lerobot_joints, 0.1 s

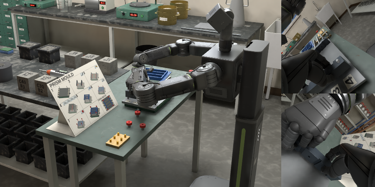R joints 86 11 -94 71 108 -53 -39, 545 92 885, 4 -1 -100, -1 100 -1, 14, tips 15 26 105, 21 53 105, 8 53 105, -9 36 47, -18 35 43. L joints 76 51 -84 113 99 -55 -35, 444 89 881, 4 -1 -100, -1 100 -1, 14, tips 11 -23 104, 18 -49 106, 5 -49 106, -9 -36 47, -18 -36 43. Torso joints 655. Base. Camera -495 1892 1815, 44 -80 -41, -88 -48 -1
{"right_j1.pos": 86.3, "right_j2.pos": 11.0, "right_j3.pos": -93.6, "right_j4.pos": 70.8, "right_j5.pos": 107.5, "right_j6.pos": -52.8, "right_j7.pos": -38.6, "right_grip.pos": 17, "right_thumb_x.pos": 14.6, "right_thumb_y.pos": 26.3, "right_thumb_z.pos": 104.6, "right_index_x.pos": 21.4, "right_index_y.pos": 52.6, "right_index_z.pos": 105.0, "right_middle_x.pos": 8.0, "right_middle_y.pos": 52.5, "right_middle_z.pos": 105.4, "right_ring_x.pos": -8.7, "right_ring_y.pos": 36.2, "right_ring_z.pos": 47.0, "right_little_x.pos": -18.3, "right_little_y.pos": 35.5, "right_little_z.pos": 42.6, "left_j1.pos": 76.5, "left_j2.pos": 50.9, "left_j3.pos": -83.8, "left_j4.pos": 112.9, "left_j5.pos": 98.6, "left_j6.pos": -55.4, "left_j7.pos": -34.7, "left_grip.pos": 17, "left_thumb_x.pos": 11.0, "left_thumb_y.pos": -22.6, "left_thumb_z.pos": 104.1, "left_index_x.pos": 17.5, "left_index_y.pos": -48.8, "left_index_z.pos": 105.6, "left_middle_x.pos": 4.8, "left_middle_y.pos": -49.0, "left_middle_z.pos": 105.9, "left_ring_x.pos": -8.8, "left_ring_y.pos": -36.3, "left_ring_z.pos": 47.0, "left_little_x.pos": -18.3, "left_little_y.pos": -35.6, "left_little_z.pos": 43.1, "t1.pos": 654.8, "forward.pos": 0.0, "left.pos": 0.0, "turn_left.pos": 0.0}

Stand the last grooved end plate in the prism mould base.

{"right_j1.pos": 85.2, "right_j2.pos": 11.0, "right_j3.pos": -93.9, "right_j4.pos": 70.9, "right_j5.pos": 106.8, "right_j6.pos": -51.9, "right_j7.pos": -38.8, "right_grip.pos": 0, "right_thumb_x.pos": 20.1, "right_thumb_y.pos": 62.4, "right_thumb_z.pos": 84.6, "right_index_x.pos": 17.4, "right_index_y.pos": 34.9, "right_index_z.pos": 97.3, "right_middle_x.pos": 4.0, "right_middle_y.pos": 33.6, "right_middle_z.pos": 95.3, "right_ring_x.pos": -9.0, "right_ring_y.pos": 35.6, "right_ring_z.pos": 46.8, "right_little_x.pos": -18.0, "right_little_y.pos": 35.5, "right_little_z.pos": 42.5, "left_j1.pos": 75.3, "left_j2.pos": 50.8, "left_j3.pos": -84.3, "left_j4.pos": 112.6, "left_j5.pos": 97.4, "left_j6.pos": -54.4, "left_j7.pos": -35.1, "left_grip.pos": 1, "left_thumb_x.pos": 13.6, "left_thumb_y.pos": -58.5, "left_thumb_z.pos": 87.1, "left_index_x.pos": 16.5, "left_index_y.pos": -29.5, "left_index_z.pos": 96.6, "left_middle_x.pos": 4.1, "left_middle_y.pos": -29.4, "left_middle_z.pos": 94.4, "left_ring_x.pos": -9.1, "left_ring_y.pos": -35.7, "left_ring_z.pos": 46.5, "left_little_x.pos": -18.0, "left_little_y.pos": -35.6, "left_little_z.pos": 43.1, "t1.pos": 655.2, "forward.pos": 0.0, "left.pos": 0.0, "turn_left.pos": 0.0}
